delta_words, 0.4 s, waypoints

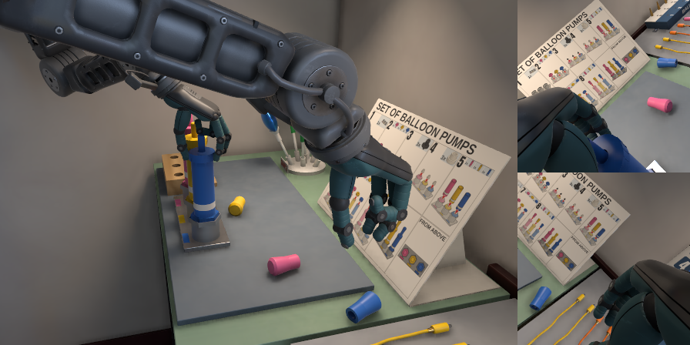R 119 275 472, -1 100 0, 85 1 52, 26, tips 15 26 125, 24 67 126, 6 68 125, -10 40 66. L -117 312 851, 0 100 -1, -100 0 -1, 45, tips 15 -16 125, 24 -75 126, 6 -76 125, -10 -40 61. Base. Camera 1285, 0 38 92, 100 1 0

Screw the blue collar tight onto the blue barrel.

R right 0 close 1t500500500i500500500m500500500r500500500 L near 1 cw 40 close 15t501481497i499510498m500511498r500500497 B500500500
